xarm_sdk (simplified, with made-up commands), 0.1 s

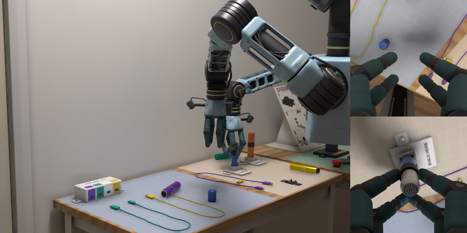R 418 -261 79, 0 0 -100, -76 65 0, 19, tips 19 -16 130, 19 19 131, -19 5 127, -19 -5 127. L 404 -1 171, 0 0 -100, 13 -99 0, 29, tips 19 22 131, 19 -23 131, -19 -23 131, -19 23 131. Base. Camera -50 1586 536, 34 -92 -17, -94 -35 1
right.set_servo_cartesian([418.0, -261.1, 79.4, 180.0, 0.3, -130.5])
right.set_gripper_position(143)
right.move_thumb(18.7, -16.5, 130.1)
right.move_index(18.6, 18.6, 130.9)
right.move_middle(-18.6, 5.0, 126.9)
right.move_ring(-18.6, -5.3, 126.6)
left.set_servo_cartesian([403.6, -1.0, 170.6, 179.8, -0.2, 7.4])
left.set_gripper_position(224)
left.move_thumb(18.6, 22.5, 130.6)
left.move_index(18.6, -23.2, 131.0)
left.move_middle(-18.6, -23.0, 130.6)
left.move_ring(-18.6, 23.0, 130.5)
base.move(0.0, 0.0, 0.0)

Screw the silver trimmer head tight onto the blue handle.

right.set_servo_cartesian([420.0, -262.9, 79.7, 179.9, 0.3, -139.5])
right.set_gripper_position(31)
right.move_thumb(18.7, 3.9, 120.6)
right.move_index(18.6, -14.4, 113.9)
right.move_middle(-18.6, -13.6, 115.8)
right.move_ring(-18.6, 13.2, 115.6)
left.set_servo_cartesian([403.4, -0.8, 170.7, 179.8, -0.2, 7.4])
left.set_gripper_position(226)
left.move_index(18.6, -23.0, 131.0)
left.move_middle(-18.6, -23.2, 130.6)
left.move_ring(-18.6, 23.1, 130.5)
base.move(-0.2, 0.1, 0.0)
